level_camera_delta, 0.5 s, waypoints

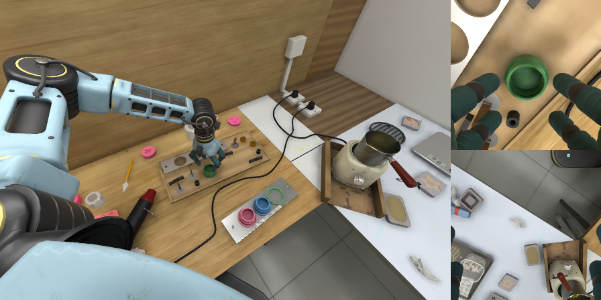R 465 158 -57, 0 100 0, -90 0 44, 112, tips 19 -66 131, 19 66 131, -19 66 131, -19 -66 131. L -61 550 382, 0 100 0, 90 0 -43, 42, tips 19 29 131, 19 -29 131, -19 -29 131, -19 29 131. Base. Head 26 51. Camera 629, 0 78 62, 100 0 0

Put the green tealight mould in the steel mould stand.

R500500500500500500500 L502542500500500500499t500500499i500499500m500500500r500500500 B500500500
